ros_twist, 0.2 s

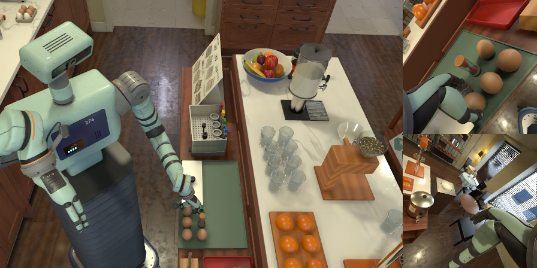R 432 -183 736, 0 0 -100, 100 0 0, 81, tips 13 -10 103, 18 89 104, 3 90 105. L 301 274 47, -27 -22 -94, -65 -68 35, 37, tips 13 -14 104, 18 -64 105, 4 -65 105. Base. Camera 880 -260 1420, -47 47 -74, 66 75 5

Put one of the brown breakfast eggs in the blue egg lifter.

right_twist: {linear: {x: 0.002, y: 0.001, z: 0.000}, angular: {x: 0.00, y: 0.00, z: 0.00}}
right_gripper: {position: 0.081}
right_thumb: {thumb_x: 0.000, thumb_y: 0.000, thumb_z: 0.000}
right_index: {index_x: 0.000, index_y: 0.000, index_z: 0.000}
right_middle: {middle_x: 0.000, middle_y: 0.000, middle_z: 0.000}
left_twist: {linear: {x: 0.000, y: 0.000, z: 0.006}, angular: {x: 0.00, y: 0.00, z: 0.00}}
left_gripper: {position: 0.022}
left_thumb: {thumb_x: 0.000, thumb_y: 0.000, thumb_z: 0.000}
left_index: {index_x: 0.000, index_y: 0.000, index_z: 0.000}
left_middle: {middle_x: 0.000, middle_y: 0.000, middle_z: 0.000}
cmd_vel: {linear: {x: 0.000, y: 0.000}, angular: {z: 0.00}}
